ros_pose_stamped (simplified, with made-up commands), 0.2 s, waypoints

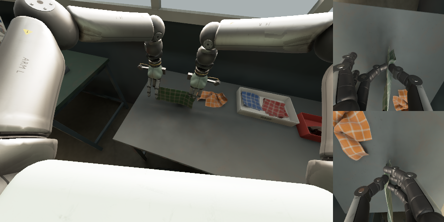R 569 -115 968, 1 0 -100, -98 22 -1, 0, tips 0 -8 144, 23 -2 144, 0 10 147, -23 1 145. L 618 104 969, 1 0 -100, 98 -22 1, 0, tips 0 8 145, 23 -78 145, 0 -8 147, -23 -78 145. Base. Head 5 56. Camera 127 6 1443, 55 5 -83, 9 -100 0
right_pose: {position: {x: 0.5688, y: -0.1152, z: 0.9682}, orientation: {x: -0.624, y: 0.781, z: -0.001, w: 0.003}}
right_gripper: {position: 0.0003}
right_thumb: {thumb_x: 0.0000, thumb_y: -0.0082, thumb_z: 0.1443}
right_index: {index_x: 0.0230, index_y: -0.0025, index_z: 0.1445}
right_middle: {middle_x: 0.0000, middle_y: 0.0098, middle_z: 0.1471}
right_ring: {ring_x: -0.0230, ring_y: 0.0011, ring_z: 0.1452}
left_pose: {position: {x: 0.6180, y: 0.1037, z: 0.9695}, orientation: {x: 0.780, y: 0.626, z: 0.004, w: 0.004}}
left_gripper: {position: 0.0000}
left_thumb: {thumb_x: 0.0000, thumb_y: 0.0084, thumb_z: 0.1447}
left_index: {index_x: 0.0230, index_y: -0.0776, index_z: 0.1450}
left_middle: {middle_x: 0.0000, middle_y: -0.0081, middle_z: 0.1467}
left_ring: {ring_x: -0.0230, ring_y: -0.0775, ring_z: 0.1448}
base: {forward: 0.0000, left: 0.0000, turn_left: 0.000}
head: {pan: 0.086, tilt: 0.978}

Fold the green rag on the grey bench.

right_pose: {position: {x: 0.5687, y: -0.1154, z: 0.9683}, orientation: {x: -0.624, y: 0.781, z: -0.002, w: 0.003}}
right_gripper: {position: 0.0002}
right_thumb: {thumb_x: 0.0000, thumb_y: 0.0006, thumb_z: 0.1402}
right_index: {index_x: 0.0230, index_y: -0.0022, index_z: 0.1444}
right_middle: {middle_x: 0.0000, middle_y: 0.0028, middle_z: 0.1446}
right_ring: {ring_x: -0.0230, ring_y: -0.0008, ring_z: 0.1446}
left_pose: {position: {x: 0.6179, y: 0.1038, z: 0.9695}, orientation: {x: 0.780, y: 0.626, z: 0.004, w: 0.004}}
left_gripper: {position: 0.0006}
left_thumb: {thumb_x: 0.0000, thumb_y: -0.0016, thumb_z: 0.1401}
left_index: {index_x: 0.0230, index_y: -0.0781, index_z: 0.1453}
left_middle: {middle_x: 0.0000, middle_y: 0.0072, middle_z: 0.1398}
left_ring: {ring_x: -0.0230, ring_y: -0.0776, ring_z: 0.1447}
base: {forward: 0.0000, left: 0.0001, turn_left: 0.001}
